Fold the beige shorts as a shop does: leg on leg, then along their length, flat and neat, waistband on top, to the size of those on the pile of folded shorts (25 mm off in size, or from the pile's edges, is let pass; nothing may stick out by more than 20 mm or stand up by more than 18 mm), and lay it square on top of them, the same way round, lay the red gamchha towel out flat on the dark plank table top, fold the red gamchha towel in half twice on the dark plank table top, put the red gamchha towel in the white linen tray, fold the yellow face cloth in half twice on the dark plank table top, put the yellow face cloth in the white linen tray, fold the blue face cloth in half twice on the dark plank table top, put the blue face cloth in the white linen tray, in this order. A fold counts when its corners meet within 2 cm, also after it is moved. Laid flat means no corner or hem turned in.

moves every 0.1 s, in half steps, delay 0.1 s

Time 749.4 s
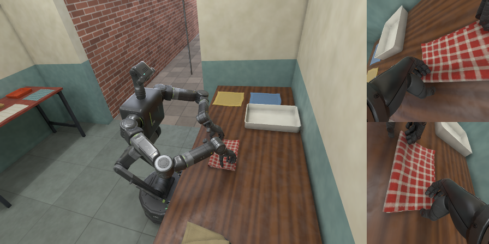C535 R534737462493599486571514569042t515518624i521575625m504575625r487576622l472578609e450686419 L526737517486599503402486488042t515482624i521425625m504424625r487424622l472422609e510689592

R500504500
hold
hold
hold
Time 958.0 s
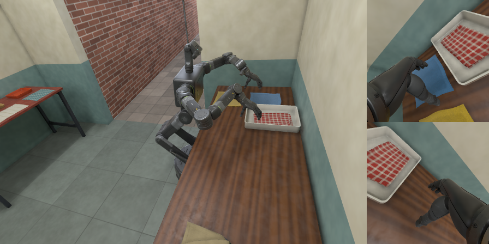C535 R586699527498600494595500469096t515488623i521606624m504606625r487604622l472602603e507665483 L618699625502600504405500531096t515512623i521397625m504394625r488394621l472395602e581660709

B489500500
B477501500
B465502500
R489492506 L491494505 B454502500
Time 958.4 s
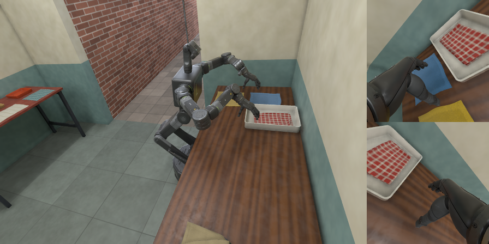C535 R581700528498600495595500469096t515488623i521606624m504606625r487607622l472604602e502665484 L613699627502600505405500531096t515512623i521397625m504394625r488394621l472395602e577660711

B446502500
B441503500
B436503500
B434503500
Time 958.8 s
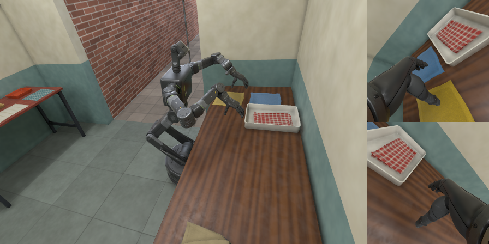C535 R558699537498600494595500469096t515488623i521606624m504606625r487607622l472604602e482665492 L590699636502600504405500531096t515512623i521396625m504394625r488394621l472395602e556660719

B433503500
B435503499
B439502499
B447502500
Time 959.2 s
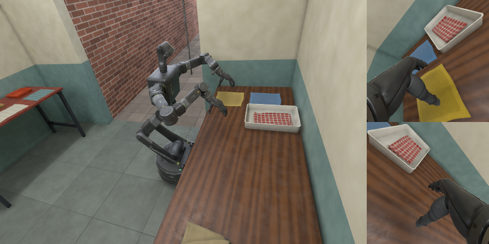C535 R531699547498600494595500469096t515488623i521606624m504606625r487607622l472604602e455665502 L563699645502600504405501531096t515512623i521396625m504394625r488394621l472395602e530660728

B454502500
B463502500
L506502498501500502500 B473501500
L502500499 B486501500
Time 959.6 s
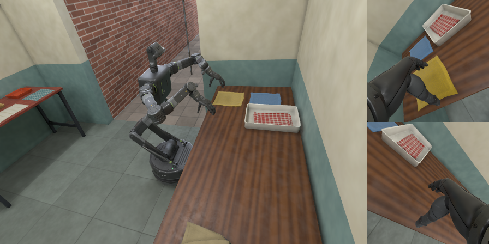C535 R513699553499600494595500469096t515488623i521606624m504606625r487607622l472604602e436665509 L545699652502600504405501531096t515512623i521396625m504394625r488394621l472395602e511660735

hold
hold
hold
hold
